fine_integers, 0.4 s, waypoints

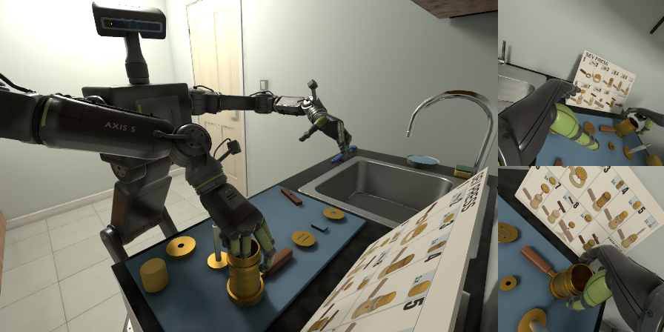R 550 -205 109, -1 1 -100, 100 -8 -1, 78, tips 15 0 124, 24 93 125, 6 94 125, -10 40 66, -22 39 60. L 582 169 235, -7 -90 -43, -100 7 0, 96, tips 15 12 123, 21 -106 124, 4 -106 125, -13 -107 122, -28 -104 102. Base. Camera 743 -488 420, -49 79 -37, 85 52 -3
55028,-20548,10923,-22982,-21276,48,7811,1543,21,12434,2363,9311,12543,598,9353,12511,-984,4020,6596,-2153,3888,5961,58239,16919,23465,14580,-15746,9277,9600,1505,1200,12308,2110,-10567,12423,397,-10620,12530,-1254,-10691,12154,-2814,-10438,10221,0,0,0

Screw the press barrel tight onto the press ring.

55096,-20587,11020,-15660,-27112,-13,7801,1538,-20,12436,2364,9350,12547,600,9366,12511,-987,4022,6592,-2130,3891,5967,58253,16898,23471,14576,-15734,9277,9600,1500,1194,12310,2112,-10562,12425,396,-10616,12531,-1257,-10692,12153,-2817,-10435,10223,5,-10,-3
